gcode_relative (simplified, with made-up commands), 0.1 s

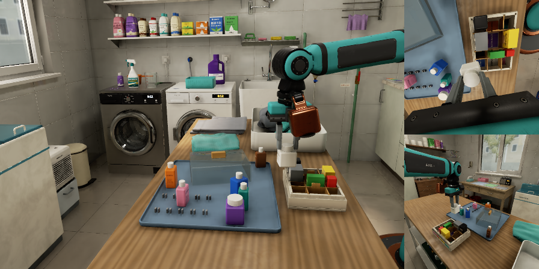R 562 264 996, 1 0 -100, -97 -25 -1, 35. Base. Camera 541 1150 1293, 28 -91 -29, -96 -29 -3

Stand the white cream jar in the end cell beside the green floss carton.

G91 G1 X-19.1 Y0.6 Z-5.8 A0.5 B-0.1 C-1.8 S25.1
